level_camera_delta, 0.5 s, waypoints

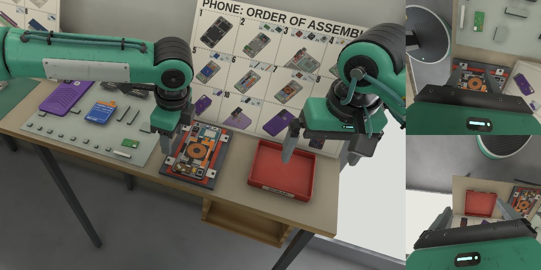R 227 429 318, 0 100 0, -100 0 2, 110. L -46 535 435, -4 100 1, 32 1 95, 54. Camera 594, 3 77 64, 100 -5 0

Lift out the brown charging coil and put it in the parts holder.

R500500500500500500500 L536514502499500496500
